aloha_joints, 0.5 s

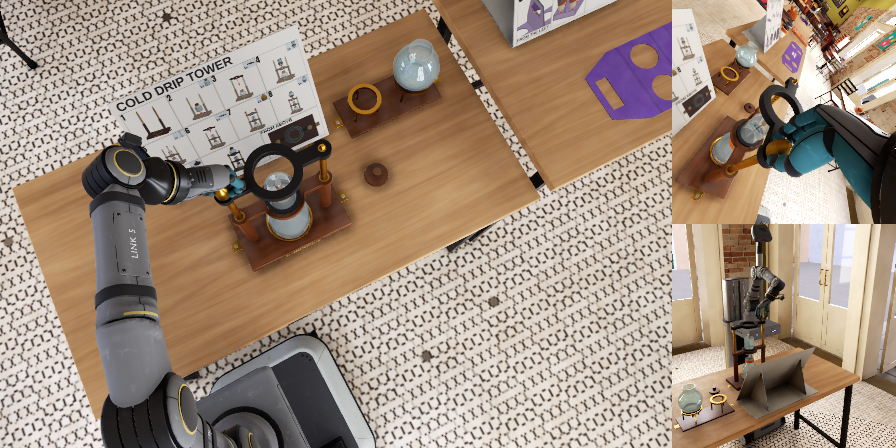R joints 4 17 -9 85 -35 80 98, 459 -186 376, 1 0 -100, -24 -97 -1, 17, tips 13 24 104, 20 54 105, 3 55 106. Torso joints 572. Base. Camera 134 -228 1210, 21 -12 -97, -48 -88 0
[0.065, 0.293, -0.161, 1.486, -0.602, 1.405, 1.707, 0.21, 0.013, 0.024, 0.104, 0.020, 0.054, 0.105, 0.003, 0.055, 0.106, 0.572, 0.000, 0.000, 0.000]

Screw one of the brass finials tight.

[0.093, 0.615, -0.242, 1.026, -0.406, 1.872, 2.101, 0.03, 0.017, 0.050, 0.094, 0.017, 0.036, 0.098, 0.004, 0.043, 0.101, 0.573, 0.000, 0.000, 0.000]
